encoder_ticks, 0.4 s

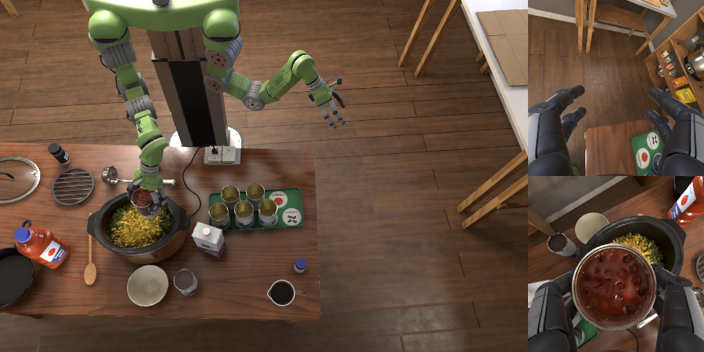R joints -23 17 80 32 103 138 -101, 626 -73 287, 43 -26 -87, -51 -86 0, 57, tips 19 -38 147, 18 35 147, -18 37 146, -18 -40 146. L joints 69 -13 70 96 136 138 -118, 282 626 303, 38 60 -70, 92 -17 35, 91, tips 18 54 146, 18 -53 147, -18 -54 147, -18 54 146. Torso joints 624. Base. Camera 1158 316 1551, -45 1 -90, 2 100 1
1784,2241,2954,2410,3216,3614,903,57,19,-38,147,18,35,147,-18,37,146,-18,-40,146,2836,1901,2845,3136,3595,3615,703,91,18,54,146,18,-53,147,-18,-54,147,-18,54,146,624,0,0,2048

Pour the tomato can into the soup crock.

1801,2308,2862,2403,3255,3636,1020,43,18,-21,144,18,9,140,-18,11,140,-18,-13,141,2836,1902,2845,3136,3596,3615,703,90,18,54,146,18,-53,147,-18,-54,146,-18,53,146,624,0,0,2048
